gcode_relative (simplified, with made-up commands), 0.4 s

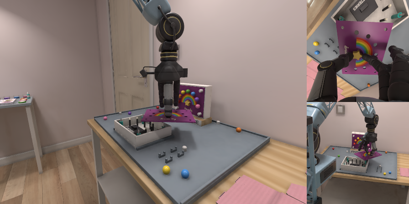R 782 -89 133, 1 1 -100, 51 86 1, 25, tips 0 -26 175, 30 96 176, 0 22 178, -30 107 171. Camera 521 -548 280, 39 90 -22, 92 -40 -1

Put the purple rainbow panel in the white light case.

G91 G1 X-49.9 Y29.9 Z-1.3 A0.0 B0.1 C-26.9 S10.2
